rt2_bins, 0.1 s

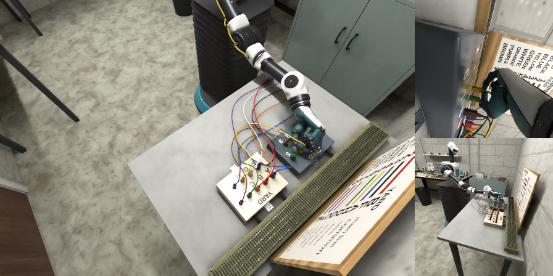R 775 -407 67, 35 -83 -42, 93 34 11, 0, tips 17 42 104, 21 56 108, 6 45 63, -10 43 56, -22 42 51. Base. Camera 829 -791 694, -40 26 -88, 62 78 -5

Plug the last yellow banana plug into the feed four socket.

0 128 128 130 128 128 128 255 128 128 128 128 128 128 128 128 128 128 128 128 128 128 128 128 128 128
